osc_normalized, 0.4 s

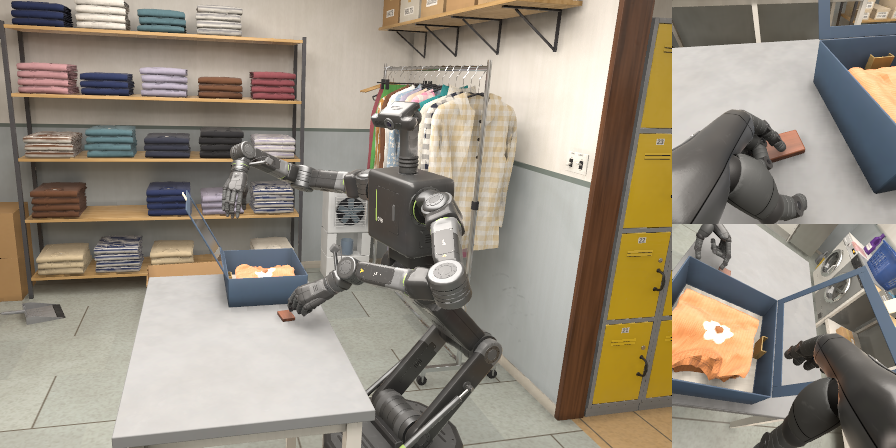R 480 -354 232, 0 1 -100, 50 87 0, 96, tips 15 -12 123, 21 105 124, 4 106 126, -13 106 121, -28 104 103. L 410 89 33, -4 -58 -81, -100 6 0, 36, tips 15 -12 125, 15 -81 125, 6 -44 74, -10 -40 66, -22 -39 60. Base. Camera 998 1548 713, -41 -87 -26, -91 42 4

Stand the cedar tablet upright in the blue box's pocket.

[-0.002, 0.000, 0.001, 0.000, 0.000, 0.000, -1.00, 0.000, 0.000, 0.000, 0.000, 0.000, 0.000, 0.000, 0.000, 0.000, 0.000, 0.000, 0.000, 0.000, 0.000, 0.000, 0.139, 0.033, 0.002, 0.001, 0.001, 0.014, 0.26, 0.000, 0.000, 0.000, 0.000, 0.000, 0.000, 0.000, 0.000, 0.000, 0.000, 0.000, 0.000, 0.000, 0.000, 0.000, 0.000, 0.000, 0.000]
